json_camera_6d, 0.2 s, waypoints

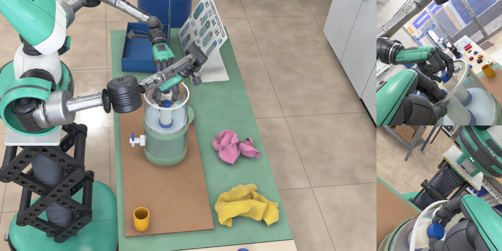R -79 -85 1750, -5 68 73, -98 12 -17, 22, tips 14 28 124, 24 65 125, 6 66 125, -10 40 65, -21 39 58. L -103 -177 1829, 8 94 33, -26 -30 92, 0, tips 15 -41 123, 24 -52 126, 6 -53 125, -10 -43 56, -22 -42 51. Base. Camera 1536, 5 -69 -72
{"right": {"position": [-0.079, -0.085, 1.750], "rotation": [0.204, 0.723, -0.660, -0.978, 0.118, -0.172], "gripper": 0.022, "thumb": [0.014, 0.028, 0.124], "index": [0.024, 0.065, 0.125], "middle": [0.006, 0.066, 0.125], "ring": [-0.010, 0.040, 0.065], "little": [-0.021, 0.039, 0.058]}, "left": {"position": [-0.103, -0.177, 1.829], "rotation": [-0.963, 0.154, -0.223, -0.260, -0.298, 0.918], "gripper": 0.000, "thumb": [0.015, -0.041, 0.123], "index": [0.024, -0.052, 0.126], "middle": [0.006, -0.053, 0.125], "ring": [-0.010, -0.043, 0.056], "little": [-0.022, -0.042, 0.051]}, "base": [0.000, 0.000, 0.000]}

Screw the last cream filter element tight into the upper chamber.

{"right": {"position": [-0.079, -0.085, 1.750], "rotation": [-0.281, 0.697, -0.660, -0.959, -0.234, 0.161], "gripper": 0.006, "thumb": [0.020, 0.068, 0.105], "index": [0.021, 0.045, 0.117], "middle": [0.005, 0.045, 0.115], "ring": [-0.010, 0.040, 0.062], "little": [-0.020, 0.039, 0.056]}, "left": {"position": [-0.103, -0.176, 1.828], "rotation": [-0.963, 0.154, -0.221, -0.258, -0.292, 0.921], "gripper": 0.000, "thumb": [0.019, -0.075, 0.105], "index": [0.018, -0.032, 0.115], "middle": [0.004, -0.032, 0.111], "ring": [-0.010, -0.044, 0.056], "little": [-0.021, -0.041, 0.052]}, "base": [0.000, 0.000, 0.000]}
